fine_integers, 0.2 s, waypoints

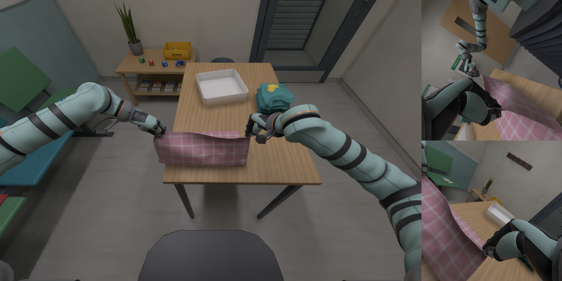R 458 -127 985, 7 23 -97, 97 22 12, 0, tips 11 33 105, 18 37 104, 3 39 106. L 460 174 976, 14 -25 -96, 19 96 -23, 0, tips 11 -30 104, 18 -36 103, 3 -37 105. Base. Head 0 48. Camera 116 1 1401, 60 0 -80, 0 -100 0
45798,-12679,98529,-18794,-23784,-3389,0,1137,3336,10483,1753,3703,10358,293,3915,10568,45990,17439,97580,2524,29425,-3628,0,1092,-2986,10381,1776,-3571,10319,299,-3725,10495,0,0,0,14,8362

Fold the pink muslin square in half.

47095,-12620,98126,-19137,-23555,-3214,0,1807,6949,8385,1453,1687,9098,504,2659,9768,47276,17510,97164,2481,29218,-3586,0,1435,-4572,9785,1615,-2797,9925,445,-3206,10168,-1,2,0,22,8362
